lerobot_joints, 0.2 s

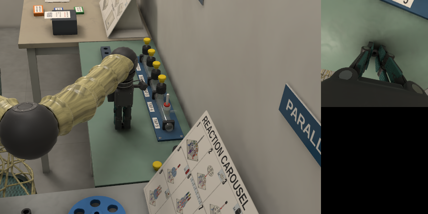R joints 109 47 72 121 -81 -80 63, 623 -144 20, 0 0 -100, 14 -99 0, 17. Torso joints 471. Camera 616 -1268 881, 9 81 -58, 100 -7 7
{"j1.pos": 108.6, "j2.pos": 47.2, "j3.pos": 71.8, "j4.pos": 120.7, "j5.pos": -81.0, "j6.pos": -79.9, "j7.pos": 62.6, "grip.pos": 15, "t1.pos": 471.4}

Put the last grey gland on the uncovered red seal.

{"j1.pos": 109.4, "j2.pos": 47.3, "j3.pos": 72.0, "j4.pos": 120.6, "j5.pos": -80.2, "j6.pos": -80.3, "j7.pos": 62.4, "grip.pos": 10, "t1.pos": 471.4}
